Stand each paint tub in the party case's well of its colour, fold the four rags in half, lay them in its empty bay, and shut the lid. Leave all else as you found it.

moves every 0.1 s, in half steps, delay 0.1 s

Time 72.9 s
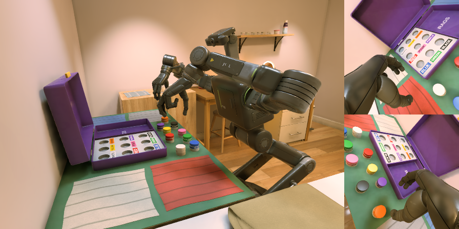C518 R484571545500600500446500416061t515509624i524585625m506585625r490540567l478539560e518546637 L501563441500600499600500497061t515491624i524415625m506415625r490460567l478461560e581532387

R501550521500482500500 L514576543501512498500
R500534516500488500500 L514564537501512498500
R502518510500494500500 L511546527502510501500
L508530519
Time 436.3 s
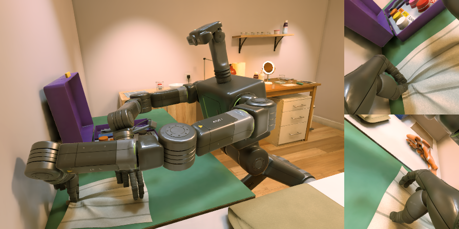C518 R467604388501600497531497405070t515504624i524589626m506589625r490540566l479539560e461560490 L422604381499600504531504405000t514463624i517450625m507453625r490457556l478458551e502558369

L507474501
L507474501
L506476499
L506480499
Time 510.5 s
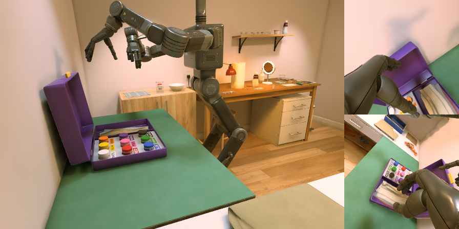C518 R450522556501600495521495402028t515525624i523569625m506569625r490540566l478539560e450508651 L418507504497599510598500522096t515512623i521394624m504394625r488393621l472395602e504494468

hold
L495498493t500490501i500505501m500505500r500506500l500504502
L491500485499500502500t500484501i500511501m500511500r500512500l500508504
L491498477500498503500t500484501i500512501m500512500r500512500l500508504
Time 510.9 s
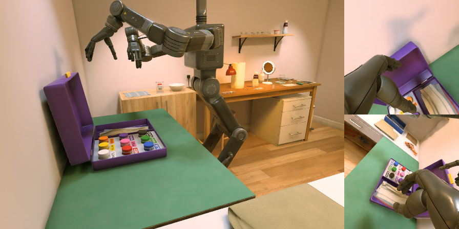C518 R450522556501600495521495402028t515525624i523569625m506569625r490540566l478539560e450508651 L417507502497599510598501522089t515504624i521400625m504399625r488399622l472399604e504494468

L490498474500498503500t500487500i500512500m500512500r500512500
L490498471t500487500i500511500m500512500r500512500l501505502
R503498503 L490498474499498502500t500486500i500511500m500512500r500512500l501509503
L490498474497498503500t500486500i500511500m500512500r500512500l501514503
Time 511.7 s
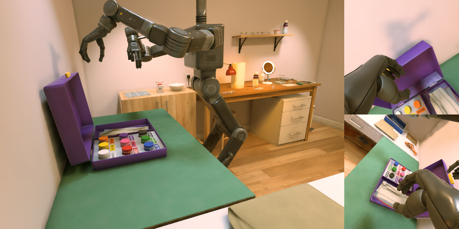C518 R450522555501600495521495402028t515525624i523569625m506569625r490540566l478539560e450508651 L412508490494599510597504524030t515475624i521429626m504429626r488429622l473425609e506495467

L489498473497498503500t500501500i500502500m500502500r500501500l500501500
L488498474t500499500i500503500m500502500r500501500l500504500
L488498474500498503500t501487497i500510498m500506499
L489498475t500500501i500502500m500502500r500502500l500502500
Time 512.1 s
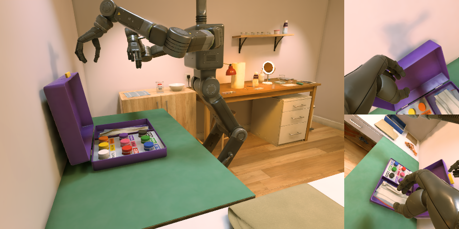C518 R450522555501600495521495402028t515525624i523569625m506569625r490540566l478539560e450508651 L409508484492599509597506525022t515471624i521435625m504432625r488432622l473430609e506495467

L486498476497498503500t500496499i500502499m500502499l500501500
L485500480497498503500t499507501i500496501m500500501l500501500
L484500482
L483500483500498503500t500504501
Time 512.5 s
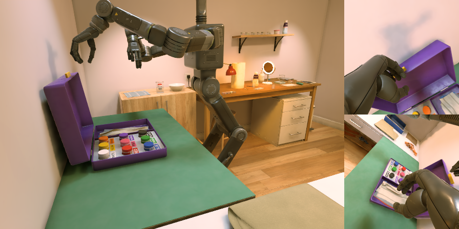C518 R450522555501600495521495402028t515525624i523569625m506569625r490540566l478539560e450508651 L406509479491599508596507526022t515471624i521435625m504434625r488433622l472431609e504495468

L481500485
L480500486499498502500
L480500486499496502500
L481500485
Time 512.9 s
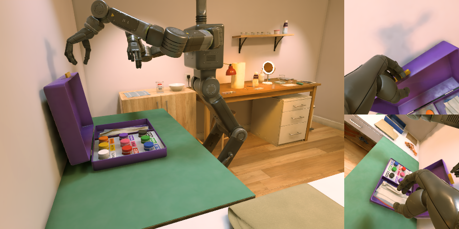C518 R450522555501600495521495402028t515525624i523569625m506569625r490540566l478539560e450508651 L401509475489599508596508528024t515473624i521434625m504434626r488433622l472431609e502494470

L483500486499498502500
L481500485497498503500
L481500485
L481502485500496503500
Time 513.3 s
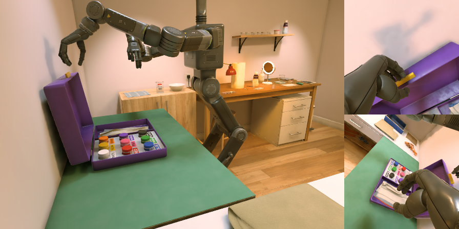C518 R450522555501600495521495402028t515525624i523569625m506569625r490540566l478539560e450508651 L397510471488599507595509529024t515473624i521434625m504434626r488433622l472431609e499493472

L482502488
L485502490499498502500
L488502493
L491502492
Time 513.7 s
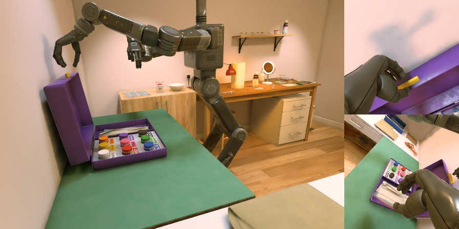C518 R450522555501600495521495402028t515525624i523569625m506569625r490540566l478539560e450508651 L393511468487599507595510530024t515473624i521434625m504434626r488433622l472431609e496493475

L491502495
L493502496
L494504498
hold
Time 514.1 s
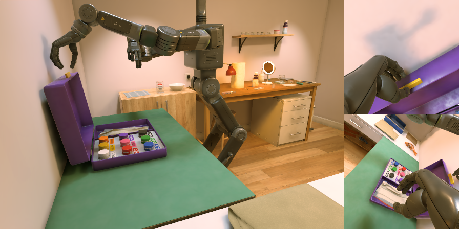C518 R450522555501600495521495402028t515525624i523569625m506569625r490540566l478539560e450508651 L391512467487599507595510530024t515473624i521434625m504434626r488433622l472431609e495492476

hold
L502496501
hold
hold
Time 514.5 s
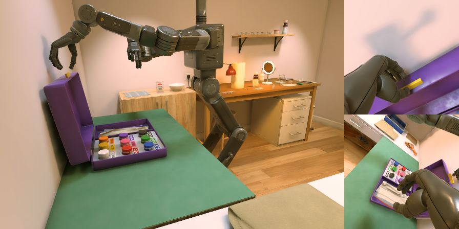C518 R451522555501600495521495402028t515525624i523569625m506569625r490540566l478539560e450508651 L391512466487599507595510531024t515473624i521434625m504434626r488433622l472431609e494492477

L503504505t500494500i500504500m500506500r500505500l500505500
L503512505
L505518504i500505500r500505500l500505500
L503520503t500496499i500502500m500501499r500503500
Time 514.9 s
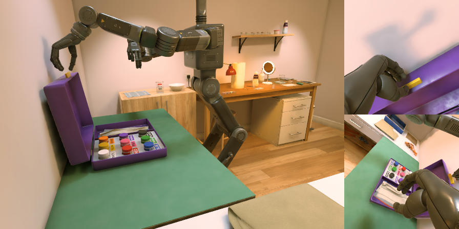C518 R450522556501600495521495402028t515525624i523569625m506569625r490540566l478539560e450508651 L391515467487599507595510530014t515468625i521438625m504439626r488438622l472436609e495494476

L503520503t501491498i500504499m500503499
L503516505t500499500i500501500m499500500
hold
Lt499504501
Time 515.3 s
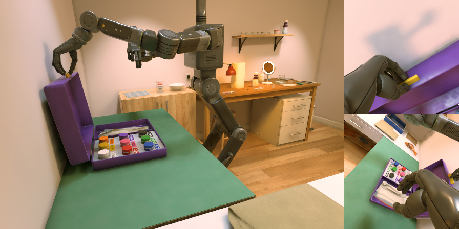C518 R451522555501600495521495402028t515525624i523569625m506569625r490540566l478539560e450508651 L391519467487599507595510530009t515465624i521440625m504440625r488439622l472437609e496496475

Lm500499500
Lt500501500
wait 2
L507498504500500503500e508496491
L515498504e514502486
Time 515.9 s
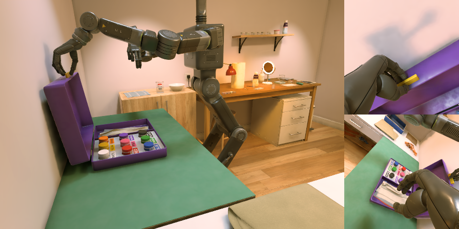C518 R450522556501600495521495402028t515525624i523569625m506569625r490540566l478539560e450508651 L391519467486599507595511531012t515467624i521440625m504439625r488439622l472437609e497496475

L522496505e518506484
L526496509500500503500
L534496512499500504500
L540496515
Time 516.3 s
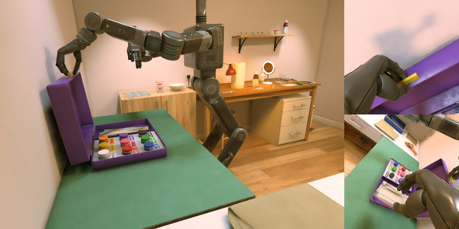C518 R450522555501600495521495402028t515525624i523569625m506569625r490540566l478539560e450508651 L396519468484599506594513531012t515467624i521439625m504439625r488439622l472437609e502498470

L544496516499500504500
L546496517499500504500
L546498517499500504500
L546500517499500504500
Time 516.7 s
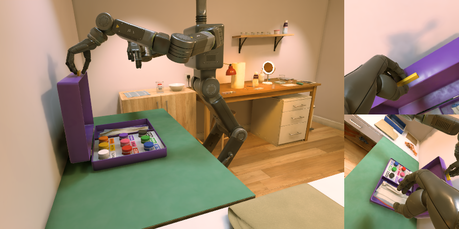C518 R451522555501600495521495402028t515525624i523569625m506569625r490540566l478539560e450508651 L405518471481598505594517531012t515467624i521439625m504439625r488439622l472437609e511501464

L547500518499500504500i499501500
L546502517499500504500
L546504517498500506500
L546504517496500507500i500501500
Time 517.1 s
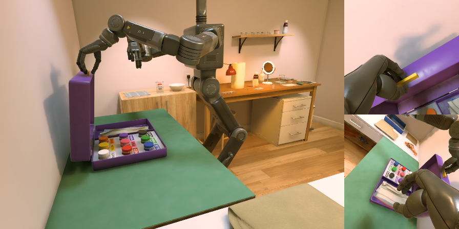C518 R450522555501600495521495402028t515525624i523569625m506569625r490540566l478539560e450508651 L414519474477597504593521531012t515466624i520440626m504439625r488439622l472437609e520503460

L543506517498500506500
L540506515498502506500
L538506513498502506500e544496484
L538508513498500506500i501501499
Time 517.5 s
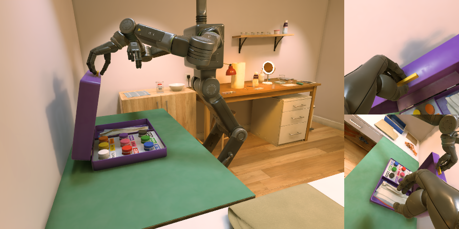C518 R450522555501600495521495402028t515525624i523569625m506569625r490540566l478539560e450508651 L422521476472596502592526530012t515466624i521440626m504439625r488439622l472437609e529503456

L537508515498500506500
L533508514499500507500
L531506513499500507500
L531508513499500504500i500499500
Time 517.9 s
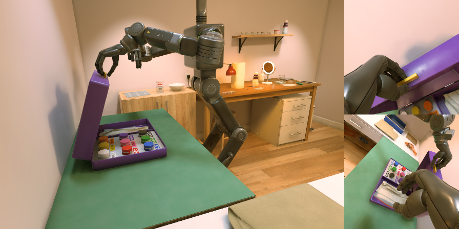C518 R451522555501600495521495402028t515525624i523569625m506569625r490540566l478539560e450508651 L429523479467594501590531530012t515466624i521440625m504439625r488439622l472437609e537503454

L530508511499500504500
L525508510497500503500
L519506508497500503500
L515504507
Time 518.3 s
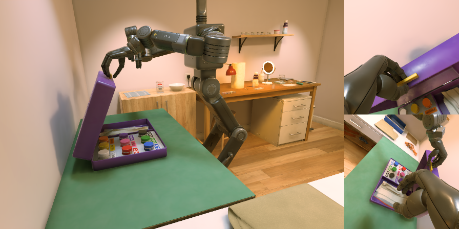C518 R451522556501600495521495402028t515525624i523569625m506569625r490540566l478539560e450508651 L433525480465594500589534529012t515466624i521439625m504439625r488439622l472437609e543502453

L509500505
hold
hold
L509502505499502504500
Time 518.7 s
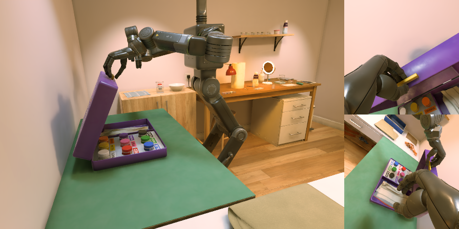C518 R450522555501600495521495402028t515525624i523569625m506569625r490540566l478539560e450508651 L434525481464593500589534529012t515466624i521440625m504439625r488439622l472437609e544502453

L516506508496502507500
L525510510495504509500
L530512511494504511500
L533516514494504511500
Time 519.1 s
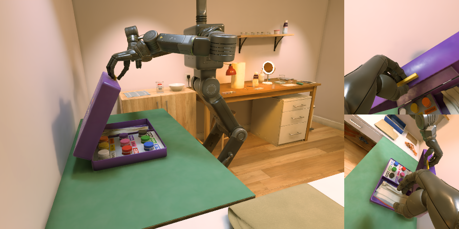C518 R451522555501600495521495402028t515525624i523569625m506569625r490540566l478539560e450508651 L438528482459591498588540526012t515466624i521439625m504439625r488439622l472437609e550501452

L534518515493504512500
L535520514493504512500
L535520514494504513500
L535522514494504513500
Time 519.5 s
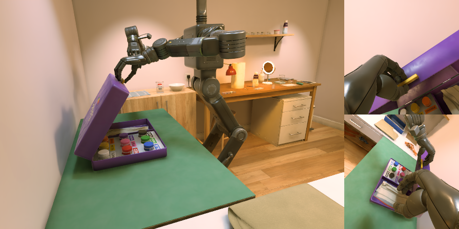C518 R451522556501600495521495402028t515525624i523569625m506569625r490540566l478539560e450508651 L445532484451587495584549522012t515467624i521439625m504439625r488439622l472437609e558498452

L533522514494506513500
L531522513494506513500
L528520513494504511500
L522516511495502509500
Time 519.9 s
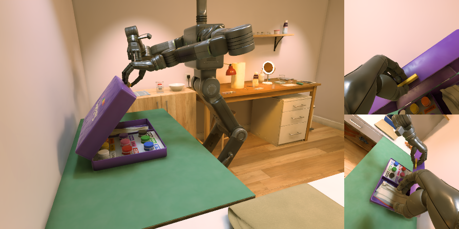C518 R451522555501600495521495402028t515525624i523569625m506569625r490540566l478539560e450508651 L451537486443582493580558516012t515467624i521439625m504439625r488439622l472437609e564495452

L516512508496502507500
L509506505
hold
hold
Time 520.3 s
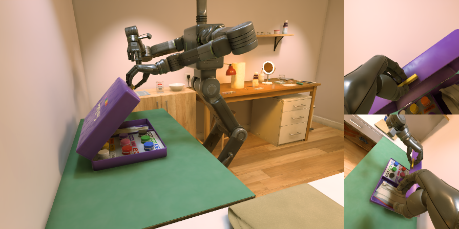C518 R451522556501600495521495402028t515525624i523569625m506569625r490540566l478539560e450508651 L453538487440580492578560515013t515467624i521439625m504439625r488439622l472437609e565494452

L502498501
Lt500499500
L503500503499500504500
L507504504498498509500
L512508505496498515500
L515512507495498519500
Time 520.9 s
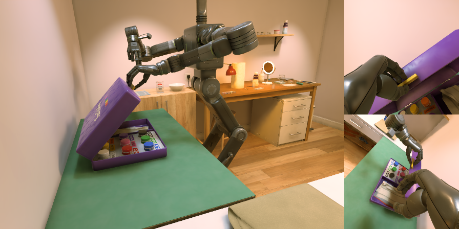C518 R451522556501600495521495402028t515525624i523569625m506569625r490540566l478539560e450508651 L454539487437577491576564515012t515467625i521439625m504439625r488439622l472437609e565494453

L516512508493498521500
L516512508495498522500
L515512507493498521500
L515512507493498521500
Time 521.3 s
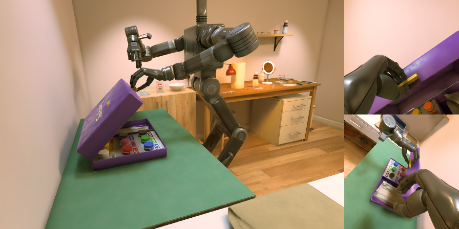C518 R451522555501600495521495402028t515525624i523569625m506569625r490540566l478539560e450508651 L457542488426566487565575513013t515467625i521439625m504439625r488439622l472437609e565497453

L512508507496500515500
L506502505498500509500
Lt500498499
hold
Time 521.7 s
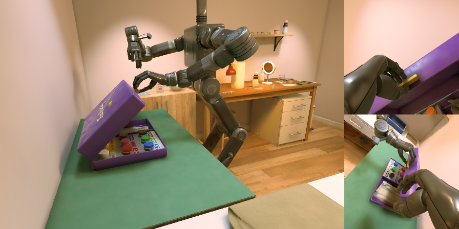C518 R451522555501600495521495402028t515525624i523569625m506569625r490540566l478539560e450508651 L458543489421559485558581511013t515467625i521439625m504439625r488439622l472437609e564500453

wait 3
Lt500498500
hold
hold
Li499492500m501492499r500492500l501487500
Li499487502m501491501r501488502l501486500
Li499485502m501485504r501485503l501486500
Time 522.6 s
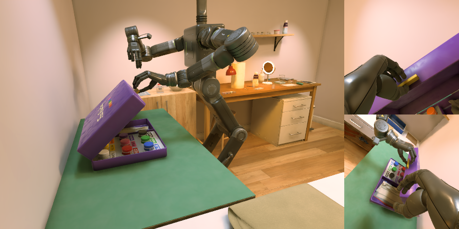C518 R451522556501600495521495402028t515525624i523569625m506569625r490540566l478539560e450508651 L458543489421559485558581511019t515467625i521433625m504434625r488433622l473427610e564500453

Li500485501m500485503r500485502l501486498
Li501485501m500485503r499485501l500487498
Li501485500m500484502r499485500l499487497
Li501485499m500484501r499484499l498487496
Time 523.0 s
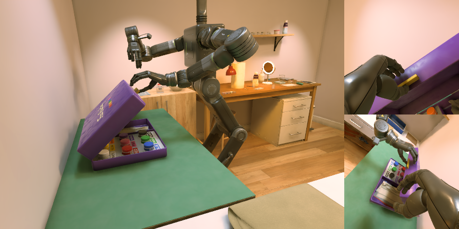C518 R451522556501600495521495402028t515525624i523569625m506569625r490540566l478539560e450508651 L458543489421559485558581511038t515467625i521414627m504415629r488414625l473411608e564500453

Li501485497m500484499r499484498l497488496
Li501485496m500484498r499485497l497488495
Li501485496m500484498r499485496l497488494
Li501485495m500484497r499485495l497489493
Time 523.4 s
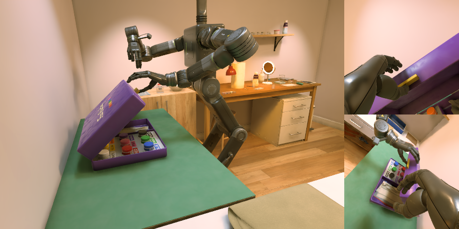C518 R451522556501600495521495402028t515525624i523569625m506569625r490540566l478539560e450508651 L458543488421559485558581511057t515467625i522395623m504395628r486395622l469396602e564500453

Li501485494m500484495r499485494l497489493
Li501486493m500484494r499485493l497490492
L503500503i501488493m500485493r499486492
L507506504498502499500i501490493m500485492r499489494
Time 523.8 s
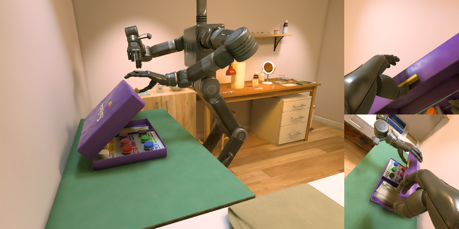C518 R451522556501600495521495402028t515525624i523569625m506569625r490540566l478539560e450508651 L458543489421559485558581511076t515467625i524377616m504375622r485376614l466385594e564500453

L513514506i501491493m500487492r499492495l499496496
L516520508500504497500i501493495m500490495r500495497
L519526508501504498500m500495497r500496498
L521528507500504500500l499498498
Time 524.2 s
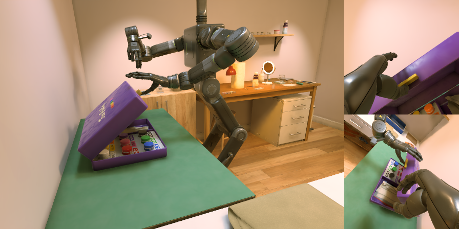C518 R451522556501600495521495402028t515525624i523569625m506569625r490540566l478539560e450508651 L461548490421560487559580510087t515466624i525367608m504361614r484367608l466382592e565500453

L521530509500504500500
L521532509500506500500
L519532508500506497500l500501500
L518532507500504497500
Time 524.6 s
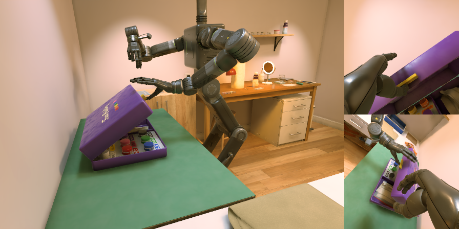C518 R451522556501600495521495402028t515525624i523569625m506569625r490540566l478539560e450508651 L466555491421561490560580508087t515466624i525367608m504361614r484366608l465381591e565501453

L516532508501504498500
L516534508500506500500l499497497
L518534507
L516532506498504499500
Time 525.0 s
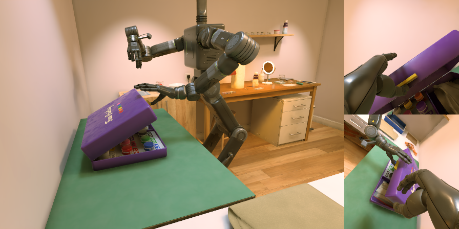C518 R451522556501600495521495402028t515525624i523569625m506569625r490540566l478539560e450508651 L469562492421561492561579506087t515467624i525367608m504361614r484366608l465382592e565504454

L515534507500504497500l500499499
L513534506500506497500
L512532505
L509526505500504500500l500501500
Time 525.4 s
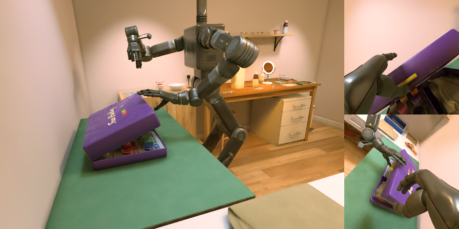C518 R451522556501600495521495402028t515525624i523569625m506569625r490540566l478539560e450508651 L472569493422562495562579504088t515467624i525367608m504361614r484366608l465381591e565507454

L506520505
L505516504501502498500
L503508503l499497497
L502502501
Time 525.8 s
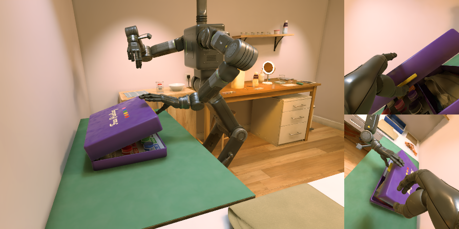C518 R451522555501600495521495402028t515525624i523569625m506569625r490540566l478539560e450508651 L473573493422562496562578503088t515467624i525367608m504361614r484366608l466384593e565509455

Ll499497497
L500498503l500500499
hold
L500498503l500499499
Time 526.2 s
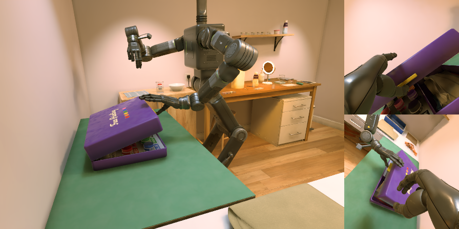C518 R451522556501600495521495402028t515525624i523569625m506569625r490540566l478539560e450508651 L473573493422562496562578503088t515467624i525367608m504361614r484366608l466383593e565509455

L503504503498502499500l499497497
L505514504498504499500l499497497
L506522505498504499500l500499499e490512502
L506526505498504499500
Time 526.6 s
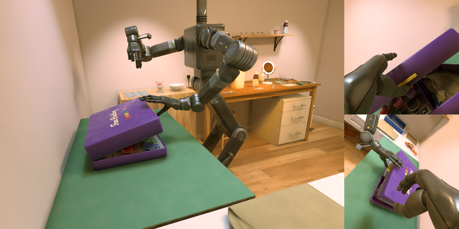C518 R451522556501600495521495402028t515525624i523569625m506569625r490540566l478539560e450508651 L474576494422563497563578502088t515467624i525367608m504361614r484366608l465381591e564511455

L506528502500504500500
L507530504500504500500
L506528505500504497500
L505526504
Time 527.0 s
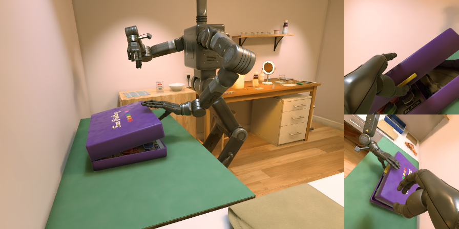C518 R451522556501600495521495402028t515525624i523569625m506569625r490540566l478539560e450508651 L475583494423563500563577500088t515467624i525367608m504361614r484366608l465381591e563514456

L503524503500502500500
L503522503500504500500
L503520503
L503518503
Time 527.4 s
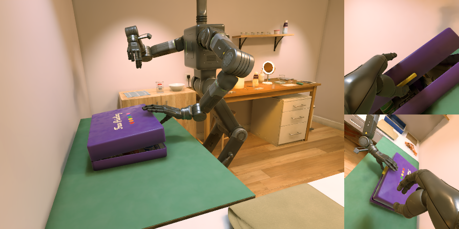C518 R451522556501600495521495402028t515525624i523569625m506569625r490540566l478539560e450508651 L476588495423564501564577498088t515467624i525367608m504361614r484366608l465381591e563517457

L502516501498502499500
L502512501
L500510503500502500500
L500510503501502498500
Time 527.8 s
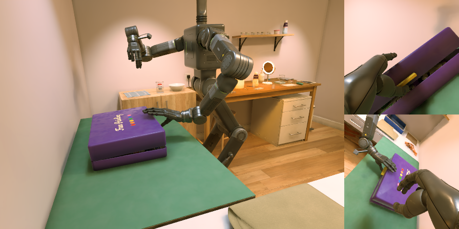C518 R451522556501600495521495402028t515525624i523569625m506569625r490540566l478539560e450508651 L476592495423564502564577497089t515468625i525367608m504361614r484366608l465381591e562519457

L499508502
L500504500
L502504501
L502506501
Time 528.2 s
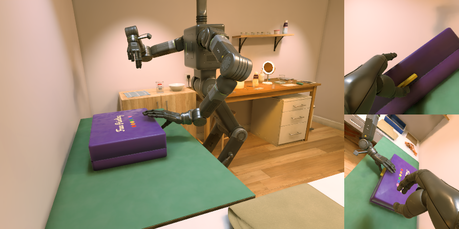C518 R451522556501600495521495402028t515525624i523569625m506569625r490540566l478539560e450508651 L476594495423564503564577497090t515469625i525367608m504361614r484366608l465381591e562521458

hold
hold
hold
L503500503
L506504502
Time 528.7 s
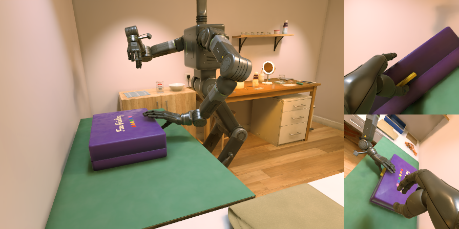C518 R451522556501600495521495402028t515525624i523569625m506569625r490540566l478539560e450508651 L476594495424564503564576497088t515467624i525367608m504361614r484366608l465381591e562521458

L513506503
L519504502
L524500502
L528498500
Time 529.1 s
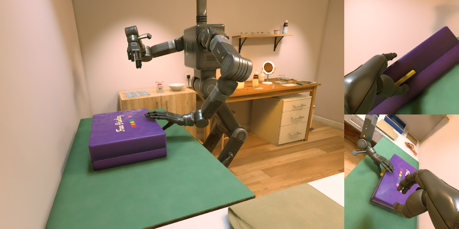C518 R451522556501600495521495402028t515525624i523569625m506569625r490540566l478539560e450508651 L480595495424564503564576497086t515465624i525367608m504361614r484366608l465381591e563521458

L534496500
L533492498
L521494499
hold
